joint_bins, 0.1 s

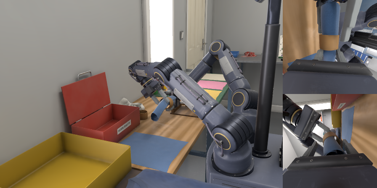R joints 31 37 15 106 57 79 -50, 432 -108 134, 0 100 0, 0 0 -100, 86. L joints -25 62 12 48 -1 115 -48, 433 -51 140, -65 -1 -76, -76 0 65, 39. Torso joints 421. Camera -61 1112 560, 45 -85 -28, -89 -46 -4

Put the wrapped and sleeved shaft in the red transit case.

131 128 126 125 125 133 129 200 128 128 128 128 128 128 128 69 128
